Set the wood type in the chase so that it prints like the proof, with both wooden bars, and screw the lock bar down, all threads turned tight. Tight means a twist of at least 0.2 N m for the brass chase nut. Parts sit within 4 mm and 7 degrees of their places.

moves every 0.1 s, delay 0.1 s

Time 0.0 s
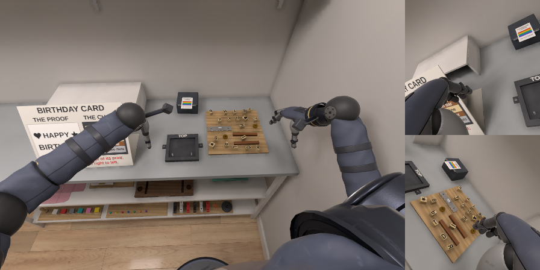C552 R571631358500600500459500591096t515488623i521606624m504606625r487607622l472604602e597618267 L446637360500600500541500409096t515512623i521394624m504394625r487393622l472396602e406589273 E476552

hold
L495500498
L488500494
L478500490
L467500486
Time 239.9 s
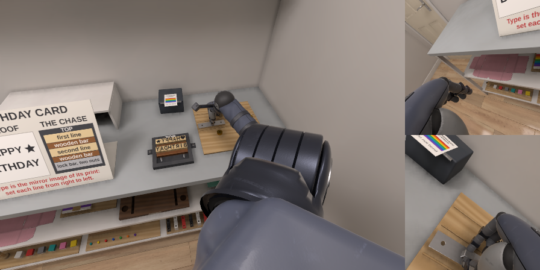C548 R510654410500600500480500598000t515536624i516558625m507544567r490540559l479540553e558617320 L351638249500600500587500451096t515512623i521394624m504394625r487393622l472396602e396583159 E440548

R494476492m500500497l500501498
R486476483r499501499
R476481471
R469488464m500501499r500501499l500501499
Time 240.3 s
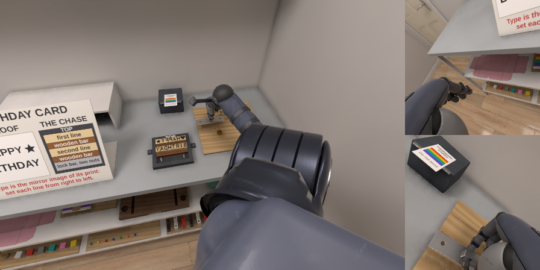C548 R505644405500600500480500598000t515536624i516558625m507544564r490541557l478541551e558617319 L350638249500600500587500451096t515512623i521394624m504394625r487393622l472396602e396583159 E440548

R467492462
R467495461e491509493
R468497461
R468499462
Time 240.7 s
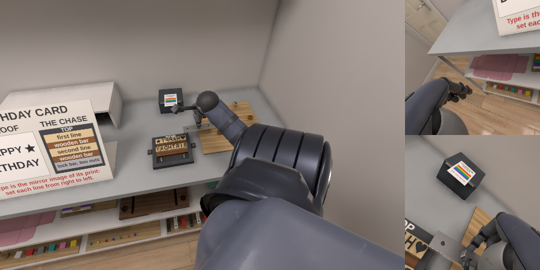C548 R491641387500600501480499598001t515536624i516558625m507545563r490542556l478542551e554621315 L351638249500600500587500451096t515512623i521394624m504394625r487393622l472396602e396583159 E440548

R467502462
R468504463
R470507464
R475508470
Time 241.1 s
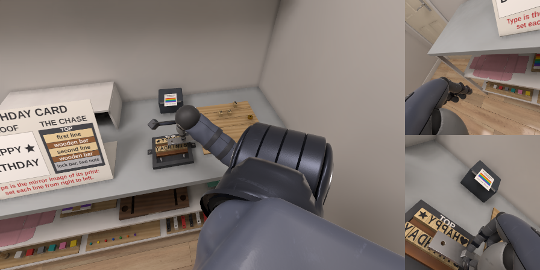C548 R477642371500600501480499598001t515536624i516558625m507545563r490542556l478542551e546626310 L351638249500600500587500451096t515512623i521394624m504394625r487393622l472396602e396583159 E440548

R482509478t502511496r499501500
R488509486
R494509493
R499507498e502499499
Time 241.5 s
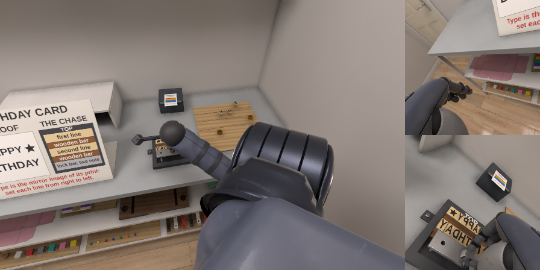C548 R469646362500600500480500598000t515536624i516558625m507545563r490543556l478542551e543629306 L351638249500600500587500451096t515512623i521394624m504394625r487393622l472396602e396583159 E440548

R500504499
R500501500
hold
hold
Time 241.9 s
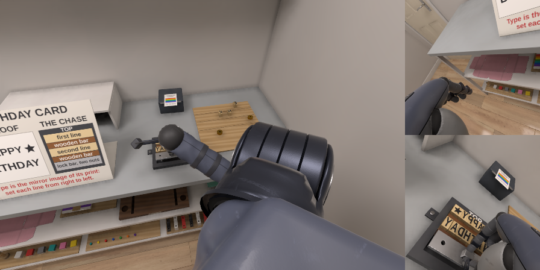C548 R469648361500600500480500598000t515536624i516558625m507545563r489543556l478542551e543628306 L350638249500600500587500451096t515512623i521394624m504394625r487393622l472396602e396583159 E440548

R500501499500501500500
R500502499500502500500
R500503499500502500500
R500504500
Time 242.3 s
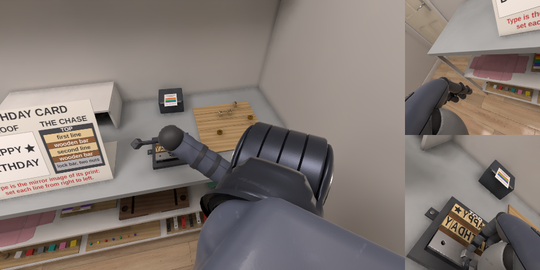C548 R469649361500600500482500598000t515536624i516558625m507545563r489543556l478542551e543629305 L351638249500600500587500451096t515512623i521394624m504394625r487393622l472396602e396583159 E440548

R501504500
R501504500
R500505500
R500506500
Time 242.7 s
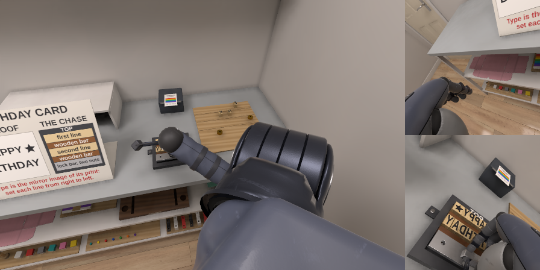C548 R469651361500600500482500598000t515536624i516558625m507545563r489543556l478542551e543629304 L351638249500600500587500451096t515512623i521394624m504394625r487393622l472396602e396583159 E440548

R500506500
R500506499
R500504499
R500503500
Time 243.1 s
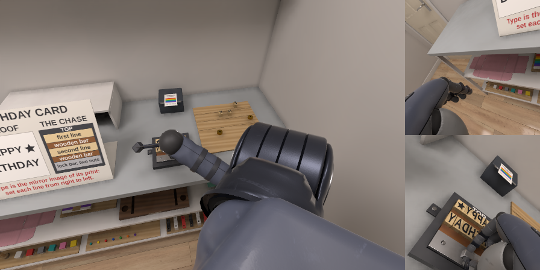C548 R469653361500600500482500598000t515536624i516558625m507545563r489543556l478542551e544629303 L351638249500600500587500451096t515512623i521394624m504394625r487393622l472396602e396583159 E440548

Rt503510497
hold
hold
Rt501505498i501494498
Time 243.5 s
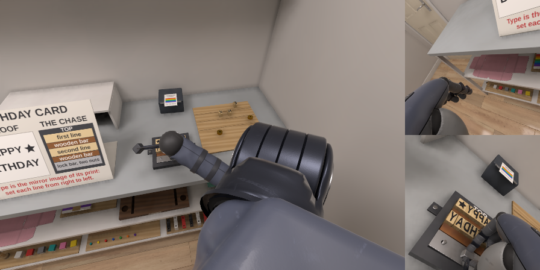C548 R469654361500600500482500598001t516536624i516558625m507545563r489543556l478542551e544629303 L351638249500600500587500451096t515512623i521394624m504394625r487393622l472396602e396583159 E440548

Rt499500500i500501500
Rt500499500i500502500
Rt500498500i500503500
Rt500497500i499503500
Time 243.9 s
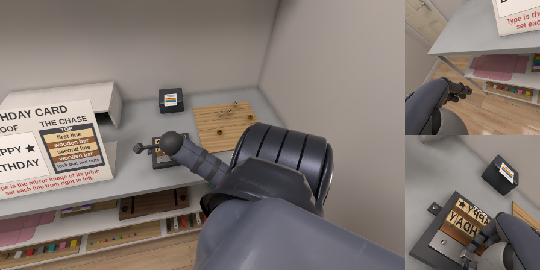C548 R469654361500600500482500598003t515534624i516560625m507545563r489543556l478542551e544629303 L351638249500600500587500451096t515512623i521394624m504394625r487393622l472396602e396583159 E440548

hold
Rt500498500m500498503r500498503l500498503
Rm500499503r501497504
Rt500499500m500499507r500499506l501498506
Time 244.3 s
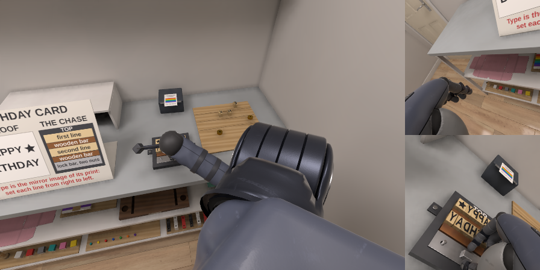C548 R469654361500600500482500598007t515531624i515563625m507544565r490541558l478541552e544629303 L351638249500600500587500451096t515512623i521394624m504394625r487393622l472396602e396583159 E440548

Rr500500504l501500504
Rr500500502l501500502
Rm499500502r500500502l500500502
Rm499500502r500500502
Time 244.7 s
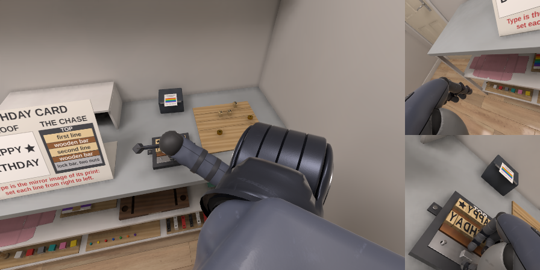C548 R469654361500600500482500598007t515531624i515563625m507543571r490541563l479540557e544629303 L351638249500600500587500451096t515512623i521394624m504394625r487393622l472396602e396583159 E440548

R500496500t500491500i500509500m500500502r500500502l500500502
R501489500m500500502r500500502
R506484504500501500500m500500502
R517481512500502500500t500497500l501499501
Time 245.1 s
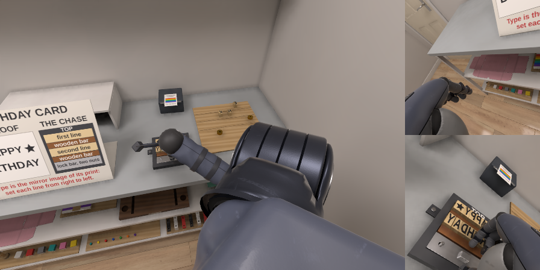C548 R470650362500600500483500599020t515523624i515571626m506543573r490541566l478540559e544629304 L351638249500600500587500451096t515512623i521394624m504394625r487393622l472396602e396583160 E440548

R528481520500503500500
R537485526500505500500e520490509
R542489530500506500500
R544492531500507500500
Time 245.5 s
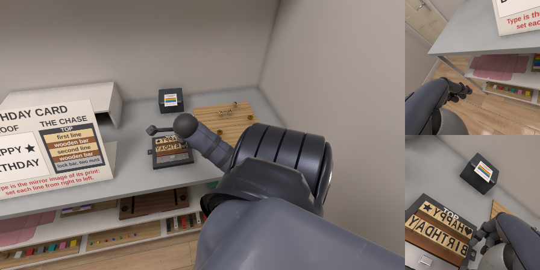C548 R485643373500600500490500599021t515522624i515572626m506543574r490541566l479539560e552625308 L350638249500600500587500451096t515512623i521394624m504394625r487393622l472396602e396583159 E440548

R544496530500507500500
R543498530500507499500
R542501531500507499500
R541505530500506500500
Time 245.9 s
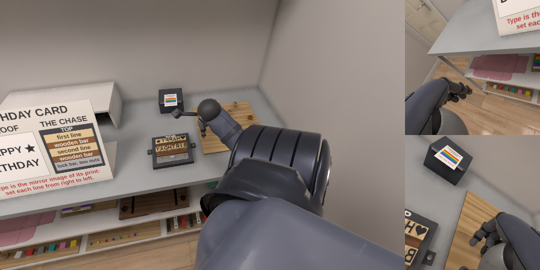C548 R502642385500600500499500600021t515522624i515572626m506543574r490541566l479539560e557622309 L351638249500600500587500451096t515512623i521394624m504394625r487393622l472396602e396583160 E440548

R536507525501505500500e513493501
R528507519501504500500
R518507512
R510508507500501499500
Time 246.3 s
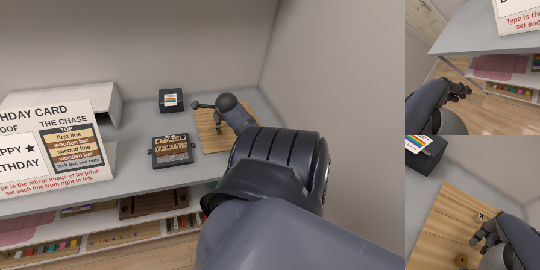C548 R517645396499600500506501600021t515522624i515572626m506543574r490541566l479539560e563619309 L350638249500600500587500451096t515512623i521394624m504394625r487393622l472396602e396583159 E440548

R505507503
R501503501501501500500
hold
hold
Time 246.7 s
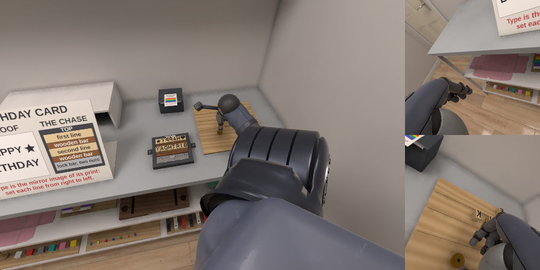C548 R519647397500600500507500600021t515522624i515572626m506543574r490541566l479539560e563620309 L350638249500600500587500451096t515512623i521394624m504394625r487393622l472396602e396583159 E440548

hold
R500509500
R500518500
R500519500
R500515500
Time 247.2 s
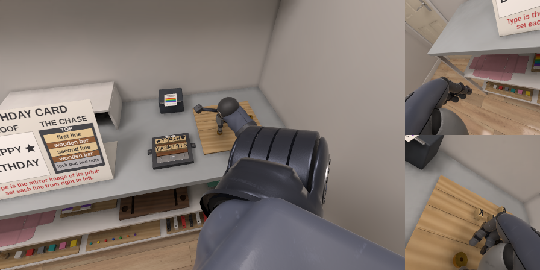C548 R518652397500600500507500600021t515522624i515572626m506543574r490541566l479539560e562621307 L351638249500600500587500451096t515512623i521394624m504394625r487393622l472396602e396583159 E440548

R501512500
R500508500
R500504500
hold
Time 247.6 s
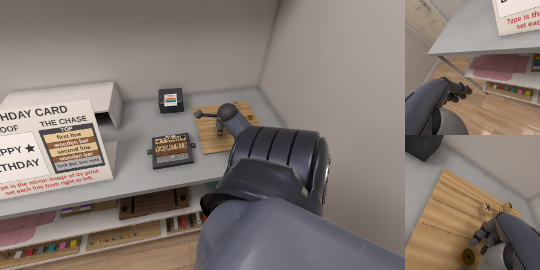C548 R518657397500600500507500600021t515522624i515572626m506543574r490541566l479539560e561621306 L351638249500600500587500451096t515512623i521394624m504394625r487393622l472396602e396583159 E440548

hold
hold
Rt500505500i500495500
hold
Rt500505500i500495500
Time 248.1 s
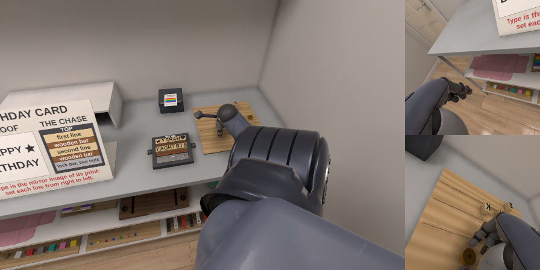C548 R519657397500600500507500600016t515525624i515568626m506543574r490541566l479539560e561621305 L351638249500600500587500451096t515512623i521394624m504394625r487393622l472396602e396583159 E440548

Rt500504500i500494500
Rt500504500
Rt500504500i500494500
Rt500502500i500496499
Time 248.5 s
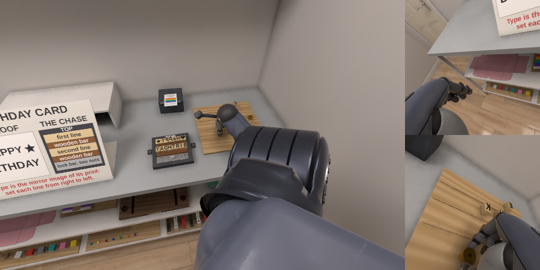C548 R519657397500600500507500600011t515528625i515564626m506543574r490541566l479539560e561621306 L351638249500600500587500451096t515512623i521394624m504394625r487393622l472396602e396583159 E440548

Rt500506498i501492497m500500498r500500498l500501498
Rt501511497i502489496m500500497r500500497l500500497
Rm500500497r500500497l501500497
Rt501513497i501490497m500500497r500500497l501500497
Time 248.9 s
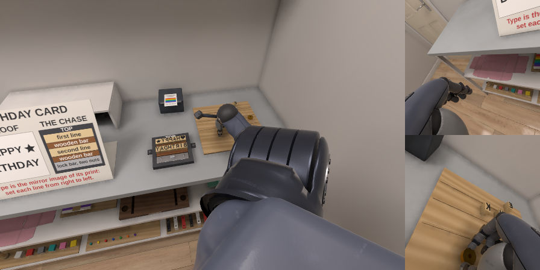C548 R519657397500600500507500600010t515528624i516562625m506543571r490540563l479539557e561621305 L351638249500600500587500451096t515512623i521394624m504394625r487393622l472396602e396583159 E440548

Rt501512497m500500497r500500497
Rm500500497r500500497l500500498
Rm500500497r500500497l500500498
hold
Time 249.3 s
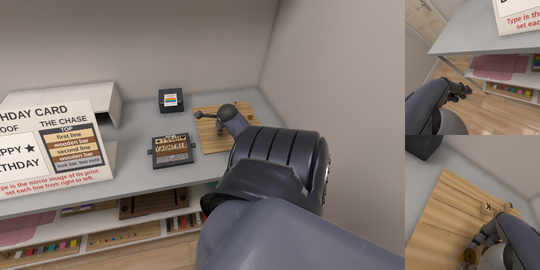C548 R519657397500600500507500600010t515528624i515562625m506544568r490540560l479539554e561621305 L351638249500600500587500451096t515512623i521394624m504394625r487393622l472396602e396583159 E440548

R500496500m500500497r500501497l500501498
R500489500
R497483500500497500500m500500497
R493478499500492500500m500501498r500501499l500501499
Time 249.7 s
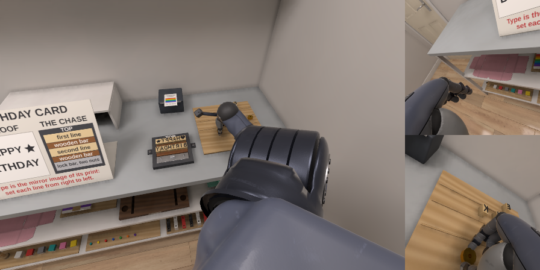C548 R518653397500600500505500600010t515528624i515563625m507544565r490541557l479540552e562621307 L351638249500600500587500451096t515512623i521394624m504394625r487393622l472396602e396583159 E440548

R488480498500484500500
R482486497500476500500
R480491496500471500500m500501499r499501499l500501499
R480493494500470500500
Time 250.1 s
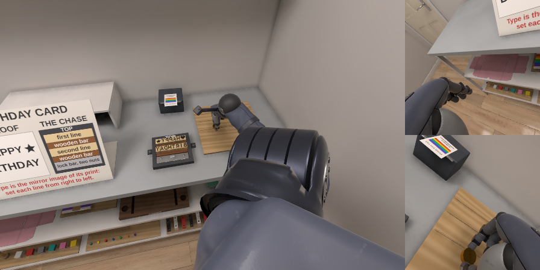C548 R511646395500600500472500596010t515528624i515563625m507545563r490542556l478541551e568615311 L351638249500600500587500451096t515512623i521394624m504394625r487393622l472396602e396583159 E440548

R482494493499470500500
R483495492499469501500
R484496491500469501500
R484497491500470501500
